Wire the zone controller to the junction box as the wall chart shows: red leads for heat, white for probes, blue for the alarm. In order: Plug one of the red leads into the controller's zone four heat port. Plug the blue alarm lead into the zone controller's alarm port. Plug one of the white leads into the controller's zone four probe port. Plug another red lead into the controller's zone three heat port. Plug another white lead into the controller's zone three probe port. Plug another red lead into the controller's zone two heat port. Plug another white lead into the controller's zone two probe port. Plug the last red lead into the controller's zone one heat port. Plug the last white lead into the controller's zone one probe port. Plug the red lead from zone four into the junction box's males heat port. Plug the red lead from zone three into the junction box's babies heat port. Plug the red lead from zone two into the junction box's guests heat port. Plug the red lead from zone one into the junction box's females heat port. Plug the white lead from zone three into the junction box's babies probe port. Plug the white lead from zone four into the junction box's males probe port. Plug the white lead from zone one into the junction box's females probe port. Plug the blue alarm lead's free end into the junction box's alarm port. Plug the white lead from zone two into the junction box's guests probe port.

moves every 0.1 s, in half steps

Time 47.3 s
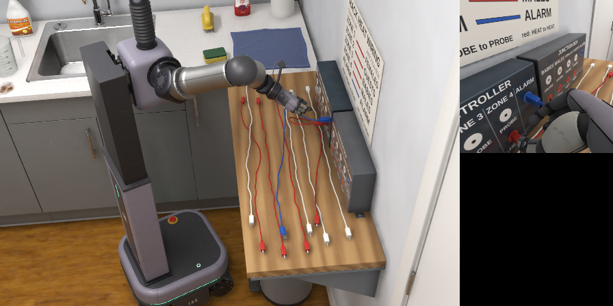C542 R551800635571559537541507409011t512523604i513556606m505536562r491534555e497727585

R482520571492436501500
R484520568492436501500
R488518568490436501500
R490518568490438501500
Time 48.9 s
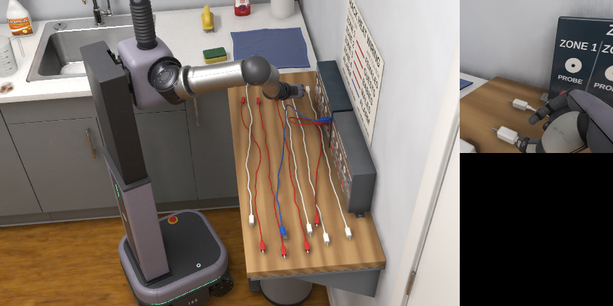C542 R545820682496571570600500506011t512523604i513556606m505536562r491534556e507737600

hold
hold
R498508514
R497516529
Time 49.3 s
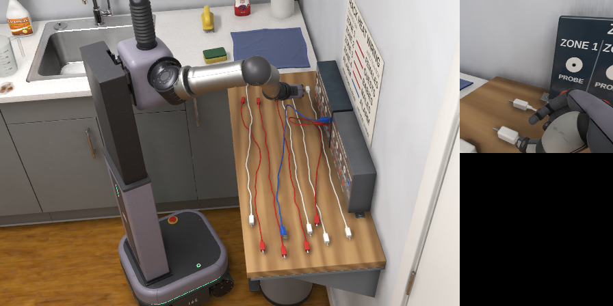C542 R545820683496571571600500506011t512523604i513556606m505536562r491534556e508738601

R496526539
R497530541t501503500i500495500
R495532531t501504500i500494500
R498528518t500504500i500494499
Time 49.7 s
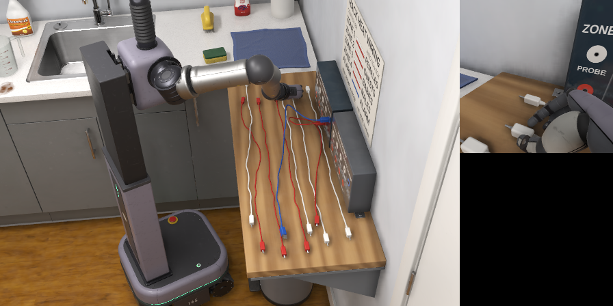C542 R545825689496571571600500506007t513525604i513553606m505536562r491534556e510741607

R497518508t500504500i500494499
Rt500501500i501494500
Rt500503499i500496499
Rt501509497i502490496m500500498r500500498
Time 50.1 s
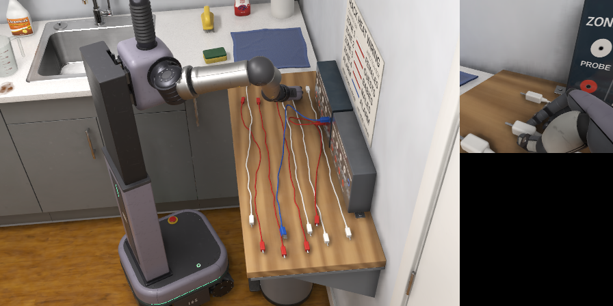C542 R545828690496571571600500506004t513526604i513549606m505536562r491534556e511743608

Rt501516494i503485493m500500497
R498496500t501514496i502488495r500500497
R500476498500502500500t500508498i501493498m500500497
R500452496500506498500t500506498i500495498m500500497r500500498
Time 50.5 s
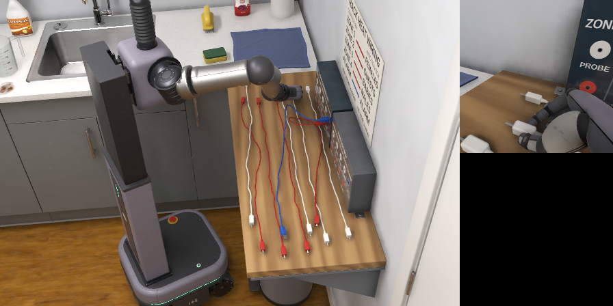C542 R545826690496571571600500505003t513527604i514549605m505536558r491534553e510743608

R497422490500522498500r500500498
R494404481500540500500m500500497r500500498
R492406467500552500500i501493498r500500498
R491420453498558500500t501508498i502491497m500500497r500500498e462422506
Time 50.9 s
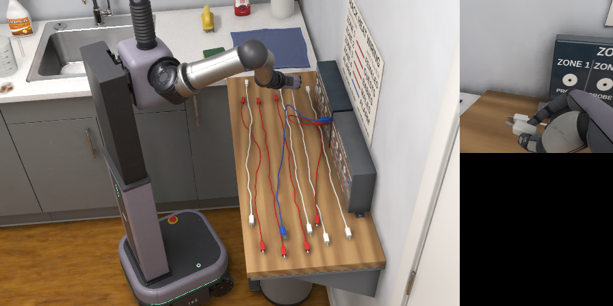C542 R545811686513570570598500482003t513527604i513549605m506536555r491534550e506729609

R491440441498560500500t501510497i502490496r500501498
R490456433498560500500t501512497i502488496m500501498r500501498
R490472429498560500500t502514496i502487495
R490482429500560500500t502515495i502486494m500501499r500501499
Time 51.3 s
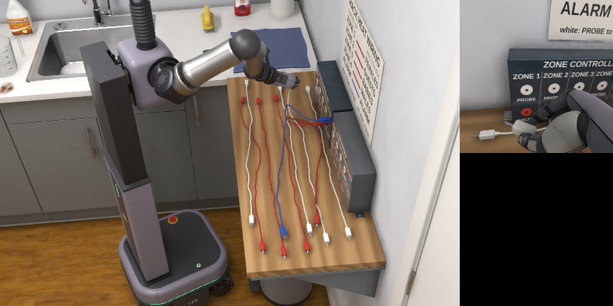C542 R544804674536571561586500449003t513528604i514549605m506537553r491535548e501720609

R492490428500562500500i502485494r500501499
R492496428500562500500
R492498428498560500500r500501499
R492498428498560500500
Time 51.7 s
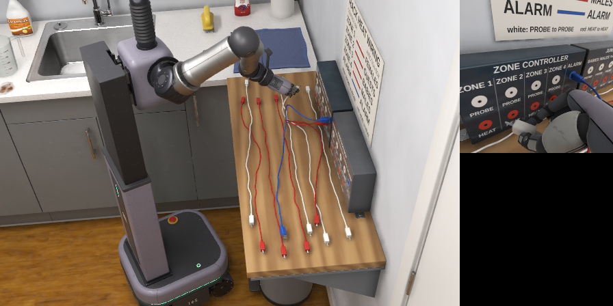C542 R544803660555571544562500422003t513528604i514549605m506538553r491536547e500718610

R494498426498560500500
R495496424500560498500
R497498420500560498500
R504498415500560500500
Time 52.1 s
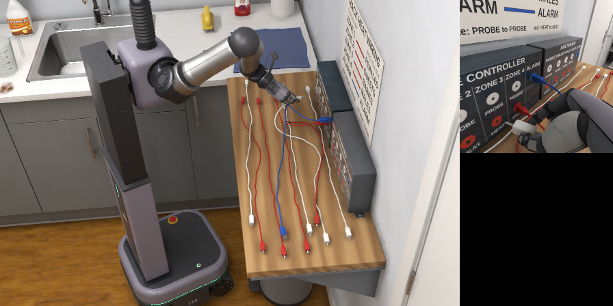C542 R544802646567570522531500405003t513528604i514549605m506538553r491536547e500719610

R527500418498554500500t501515495i502484494
R552502426498546500500t501510497i501489496
R569504450498530500500t500506499i501493498
R570504476i501492498
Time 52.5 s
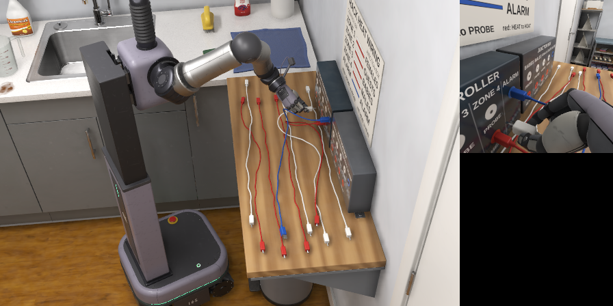C542 R551803634570571505508500400004t513527604i513549605m506538553r491536547e501721607

R547502493t500508498i501491497
Rt501511497i502489497
Rt501509497i502492497
R498498502t501509498
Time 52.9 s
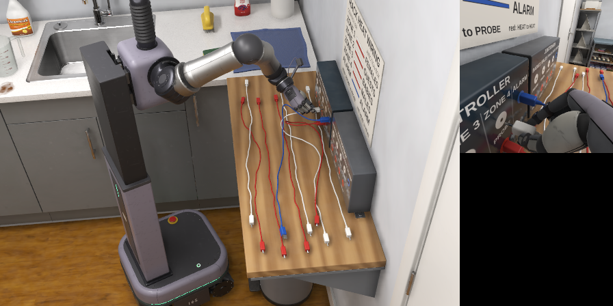C542 R557803633570571504506499400004t513527604i514549606m506538553r491536547e502723607

Rm500500501
Rr500500501
R500498502500502502500
R502496500500506504500
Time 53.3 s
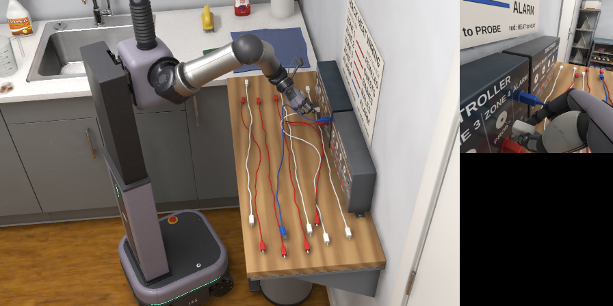C542 R558803633570571503505500400004t513527605i514549605m506538553r491536548e502723608

R504496500
R506498499
R508498501498500502500
R510498503
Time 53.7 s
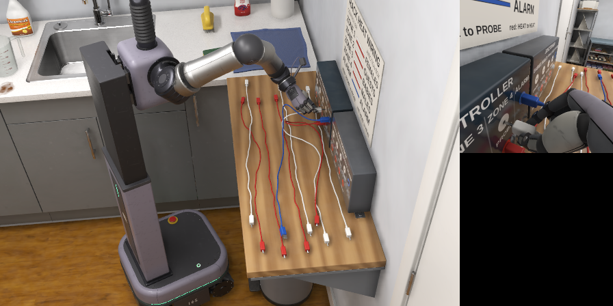C542 R559803633569572502503500400004t513527605i514549605m506538553r491536548e503723608

R512498503
R513498505500500500500
hold
R506498503t502510497i501490497
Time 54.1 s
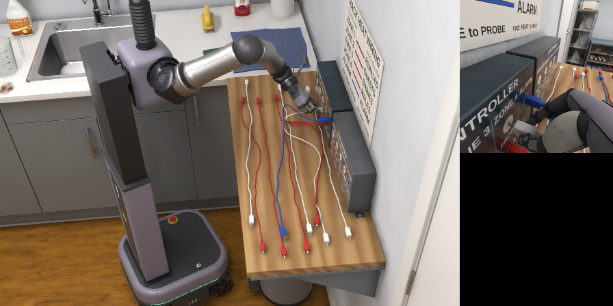C542 R560803633568573502503499400004t512527605i514549605m506538553r491536548e503724608

Rt502512496i501488496r500500499
Rt503513495i502486495m500500499
Rt503514495i502484494
Rt504519493i504479491
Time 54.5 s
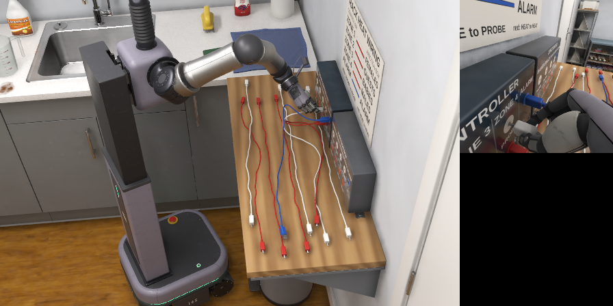C542 R561803633568573502503499400003t512528604i513549605m506538553r491536547e503724608

R506500503502502500500t505529486i506470483m500500501r500500501
R509500505504504500500t506532484i507468481
R513500507508510499500t506532483m500501500
R519500510512512499500t506532483m500500499r500500499
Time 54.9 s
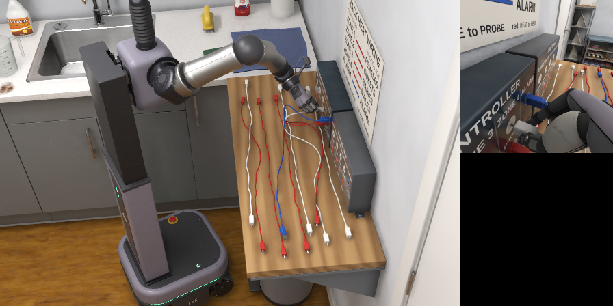C542 R562803633568573501499502400002t511529604i513548605m506538553r491536548e503724609

R523500509514514500500
R527500509516514500500
R531502509512512499500
R533502510510508499500
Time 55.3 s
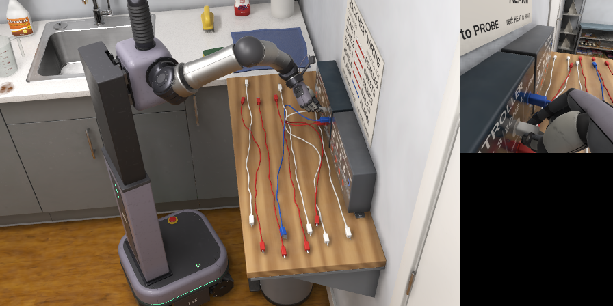C542 R563803634568573501492510401001t509530603i513549606m506538552r491536547e504726608

R527504509
hold
Rt509529485i507466480
hold
hold
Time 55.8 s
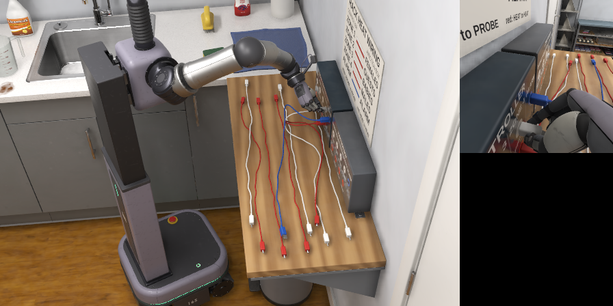C542 R564803634568573501489512401000t506532602i513550606m506538552r491536547e504726609

R513504507494494499500t507522490i505473486
R506502503490488497500t503508498i502490497
R500500502486482498500t500499500i500501500
R496498500484482500500t500498500i499501500
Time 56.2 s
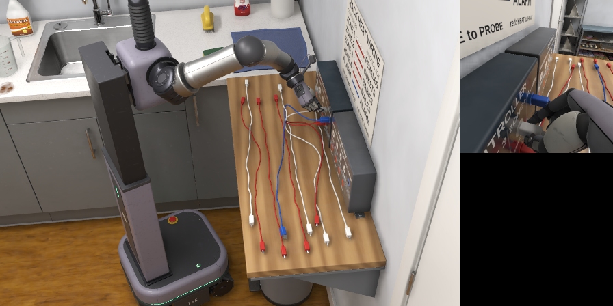C542 R564803634569573501493508401001t506531602i513552606m506538552r491536547e504726609

R494498499486484500500t500497500i499502500
R490492501488486499500t500496500i499503499
R475476507494484499500t503493501i500504499m500499504r500499504
R458462517498480498500t505493501i500503499m500499503r500497505
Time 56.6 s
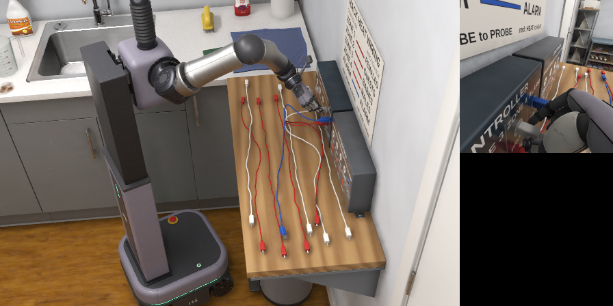C542 R563802634569573503504500400008t507526603i512556606m506537553r491536547e503723609

R445470532500466500500t505496502i500501500m500499506r500498506
R442488543500454500500r500499505e481478472
R447508548500444500500t502500501i500499500r500500504
R453516550502440498500m500500502
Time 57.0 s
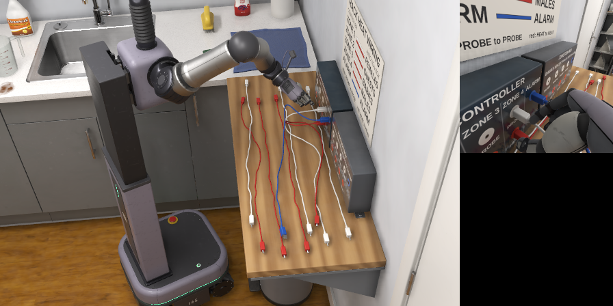C542 R554798641566573519528500404012t511522605i512557606m506536559r491534554e499719604

R457520547502440500500
R459520547502440500500m500500502
R461520545500440500500
R463520545502440500500m499500502
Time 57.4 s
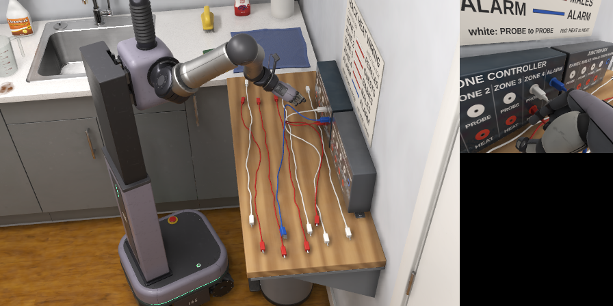C542 R547802650555572542561500420012t512522605i513557605m506536560r491534555e498719600

R465520542502438500500
R465520542502438500500
R465520544502440498500m500501501
R465520546502440500500
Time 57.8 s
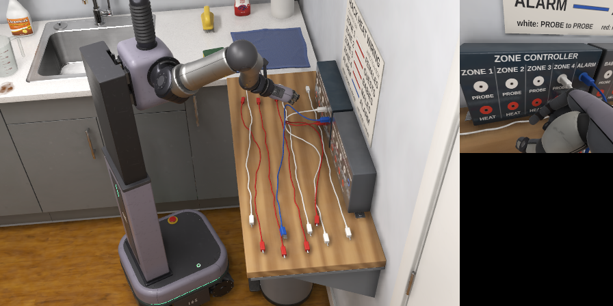C542 R540806658536571560585500448012t512522605i513557605m505536562r491534555e498721595

R465524548500440500500
R464526550500440500500
R464534554502440498500
R464542558502442500500
